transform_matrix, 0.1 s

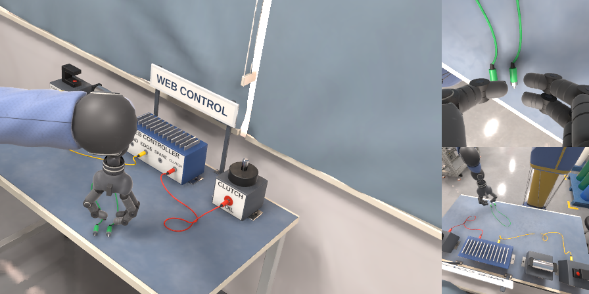R 598 -427 872, -2 0 -100, 66 -76 -1, 20, tips 0 -22 158, 15 20 160, -15 20 160. Camera -152 -1418 1925, 66 54 -52, 69 -71 13
matrix: 0.755 0.656 -0.017 0.598 0.656 -0.755 -0.001 -0.427 -0.013 -0.010 -1.000 0.872; gripper: 0.020; thumb: 0.000 -0.022 0.158; index: 0.015 0.020 0.160; middle: -0.015 0.020 0.160

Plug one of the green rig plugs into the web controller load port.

matrix: 0.749 0.662 -0.045 0.600 0.663 -0.748 0.039 -0.426 -0.008 -0.059 -0.998 0.867
